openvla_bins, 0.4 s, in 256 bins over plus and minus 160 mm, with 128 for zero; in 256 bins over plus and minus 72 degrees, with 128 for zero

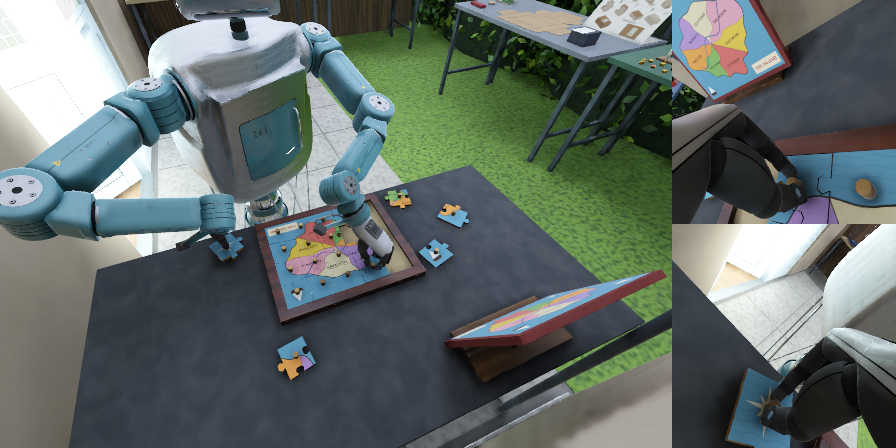R -294 46 801, 1 67 75, -47 -66 59, 2, tips 15 33 125, 16 56 126, 7 44 68. L 93 101 761, 2 66 75, -86 -37 34, 4, tips 15 -32 125, 16 -57 126, 7 -44 68. Base. Camera 677, -1 -66 -75

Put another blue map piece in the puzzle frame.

181 119 112 129 163 168 0 128 128 128 128 128 128 128 128 128 128 124 125 128 128 128 40 128 134 128 127 120 128 128 128 129 128 128 128
